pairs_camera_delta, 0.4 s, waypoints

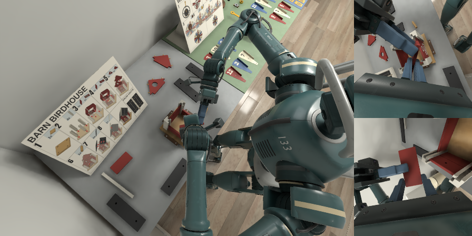R 91 8 676, -23 96 14, 2 -14 99, 44. L 57 30 664, 3 -14 99, 20 97 14, 7. Base. Camera 819, 10 -37 -92

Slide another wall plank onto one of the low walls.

R: grip=+13 | L: position x=+0 y=+0 z=+0 grip=-7 | base forward=+0 left=+0 turn_left=+0.0
